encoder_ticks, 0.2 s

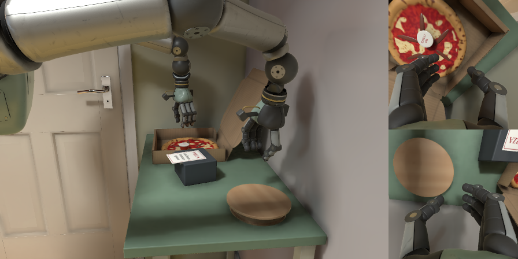R joints 103 24 -117 59 -69 32 37, 677 -202 148, 0 23 -97, -2 97 23, 36, tips 0 -28 145, 23 26 146, 0 26 146, -23 26 146. L joints 104 29 -123 67 -70 21 47, 653 295 106, 1 -1 -100, -17 99 -1, 56, tips 0 38 145, 23 -36 146, 0 -36 147, -23 -36 147. Torso joints 717. Base. Camera 200 -786 440, 41 86 -30, 90 -43 0
3223,2324,722,2721,1260,2410,2467,36,0,-28,145,23,26,146,0,26,146,-23,26,146,3231,2383,647,2808,1255,2289,2586,56,0,38,145,23,-36,146,0,-36,147,-23,-36,147,717,0,0,2048

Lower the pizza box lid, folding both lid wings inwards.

3225,2320,727,2726,1265,2399,2472,36,0,-28,145,23,26,146,0,26,146,-23,26,146,3241,2388,645,2819,1258,2282,2569,54,0,36,145,23,-34,146,0,-34,147,-23,-34,147,717,0,0,2048
